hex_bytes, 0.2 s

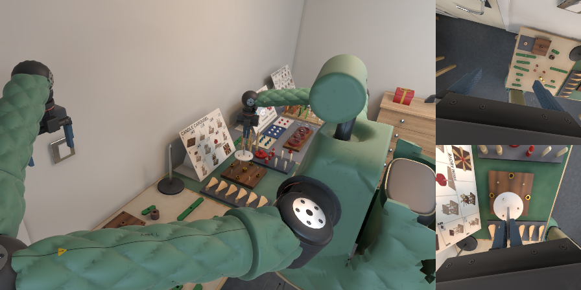R 199 782 1455, 1 100 0, 97 0 -25, 7. L -433 476 731, 0 100 0, 52 0 86, 110. Base. Camera 1051, 3 50 86, 100 -6 0

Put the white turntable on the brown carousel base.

8BA87B86B8037F4843FFF800800800800800800000800800800
